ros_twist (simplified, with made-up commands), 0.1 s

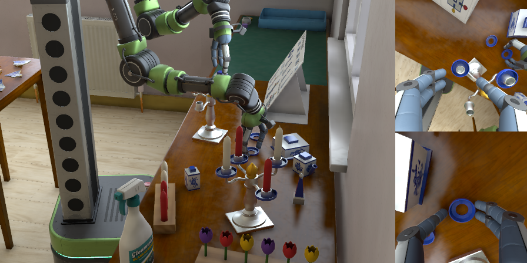R 528 -398 742, -1 -1 -100, -75 -66 2, 50, tips 0 -34 145, 12 33 146, -12 33 147. L 444 -195 948, 0 0 -100, 21 -98 0, 56, tips 0 37 145, 12 -36 146, -12 -36 146. Base. Camera 291 -1853 1578, 4 88 -47, 100 -5 0

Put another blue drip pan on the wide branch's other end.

right_twist: {linear: {x: 0.000, y: 0.000, z: 0.000}, angular: {x: 0.00, y: 0.00, z: 0.00}}
right_gripper: {position: 0.048}
right_thumb: {thumb_x: 0.000, thumb_y: 0.000, thumb_z: 0.000}
right_index: {index_x: 0.000, index_y: 0.000, index_z: 0.000}
right_middle: {middle_x: 0.000, middle_y: 0.000, middle_z: 0.000}
left_twist: {linear: {x: -0.002, y: 0.003, z: 0.001}, angular: {x: 0.00, y: 0.00, z: 0.00}}
left_gripper: {position: 0.056}
left_thumb: {thumb_x: 0.000, thumb_y: 0.000, thumb_z: 0.000}
left_index: {index_x: 0.000, index_y: 0.000, index_z: 0.000}
left_middle: {middle_x: 0.000, middle_y: 0.000, middle_z: 0.000}
cmd_vel: {linear: {x: 0.000, y: 0.000}, angular: {z: 0.00}}
